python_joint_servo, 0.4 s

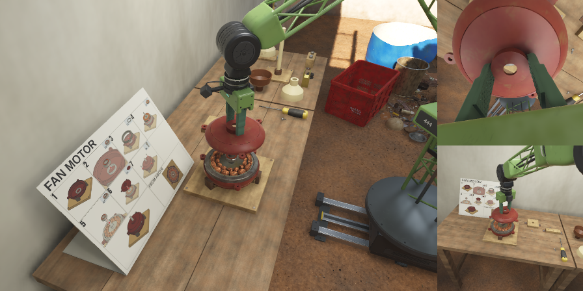R joints 4 44 75 0 61 -9, 993 -66 196, -1 0 -100, 9 -100 0, 50. Torso joints 580. Base. Camera 1266 582 728, -25 -72 -65, -94 33 0
arm.servo_j([0.071, 0.769, 1.317, -0.002, 1.061, -0.157])
arm.gripper.move(0.050)
torso.move(0.580)
base.move(0.000, 0.000, 0.000)

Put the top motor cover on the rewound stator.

arm.servo_j([0.063, 0.798, 1.313, 0.000, 1.032, -0.150])
arm.gripper.move(0.040)
base.move(0.000, 0.000, -0.001)
